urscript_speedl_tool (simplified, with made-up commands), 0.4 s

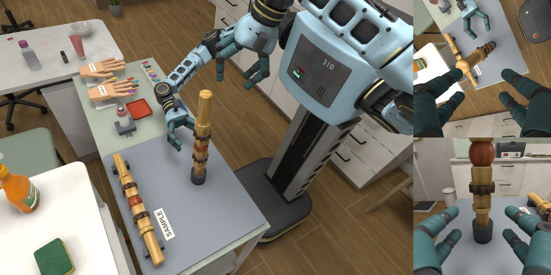R -13 691 538, 46 17 -87, -88 0 -47, 60, tips 19 -38 131, 19 38 131, -19 38 131, -19 -38 131. L 87 346 461, -26 97 0, 97 26 -1, 50, tips 19 33 131, 19 -33 131, -19 -33 131, -19 33 131. Base. Camera 825, 5 78 63, 100 -7 0

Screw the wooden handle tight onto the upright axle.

right: speedl(in_tool([0.000, 0.001, -0.002, -0.01, 0.00, -0.02]), a=5)
right: rq_move(118)
right: set_thumb([0.000, 0.000, 0.000])
right: set_index([0.000, 0.000, 0.000])
right: set_middle([0.000, 0.000, 0.000])
right: set_ring([0.000, 0.000, 0.000])
left: speedl(in_tool([-0.001, -0.001, 0.001, 0.00, 0.00, 0.00]), a=5)
left: rq_move(141)
left: set_thumb([0.000, 0.000, 0.000])
left: set_index([0.000, 0.000, 0.000])
left: set_middle([0.000, 0.000, 0.000])
left: set_ring([0.000, 0.000, 0.000])
set_base([0.000, 0.000, 0.000])
